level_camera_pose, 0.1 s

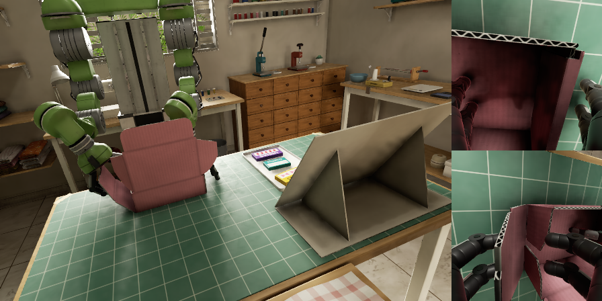R -358 390 677, 38 91 17, 82 -42 39, 40, tips 19 -28 131, 18 28 130, -18 28 130, -18 -32 132. L -145 438 736, 3 100 -2, 91 -2 41, 126, tips 19 74 147, 18 -77 145, -18 -74 147, -18 74 147. Base. Camera 453, -4 41 91, 100 9 0
R411597419538591517582458539040t500500500i500500500m500500500r500500500 L464609434503600498591498541126t500500500i500500500m500500500r500500500 B500500500

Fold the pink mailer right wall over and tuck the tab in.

R411598419538591518582458539039m500501500r500500502 L464613435508600503591492541119i500507503m500503501
